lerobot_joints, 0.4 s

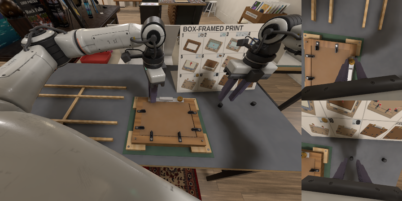R joints 103 18 -107 66 -73 84 21, 569 -123 62, 0 0 -100, 41 -91 0, 36. L joints 87 42 -81 107 -90 98 -165, 436 170 53, 0 0 -100, 77 64 0, 23. Torso joints 306. Base. Camera 139 34 421, 58 28 -77, 44 -90 0
{"right_j1.pos": 103.5, "right_j2.pos": 18.2, "right_j3.pos": -106.7, "right_j4.pos": 65.8, "right_j5.pos": -73.4, "right_j6.pos": 84.2, "right_j7.pos": 21.0, "right_grip.pos": 28, "left_j1.pos": 87.2, "left_j2.pos": 41.5, "left_j3.pos": -80.8, "left_j4.pos": 107.1, "left_j5.pos": -89.9, "left_j6.pos": 97.8, "left_j7.pos": -164.9, "left_grip.pos": 18, "t1.pos": 306.1, "forward.pos": 0.0, "left.pos": 0.0, "turn_left.pos": 0.0}

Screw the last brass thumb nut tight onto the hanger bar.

{"right_j1.pos": 103.5, "right_j2.pos": 18.2, "right_j3.pos": -106.7, "right_j4.pos": 65.8, "right_j5.pos": -73.4, "right_j6.pos": 84.2, "right_j7.pos": 21.0, "right_grip.pos": 28, "left_j1.pos": 87.6, "left_j2.pos": 41.6, "left_j3.pos": -81.4, "left_j4.pos": 107.1, "left_j5.pos": -89.5, "left_j6.pos": 97.3, "left_j7.pos": -120.3, "left_grip.pos": 30, "t1.pos": 306.1, "forward.pos": 0.0, "left.pos": 0.0, "turn_left.pos": 0.0}
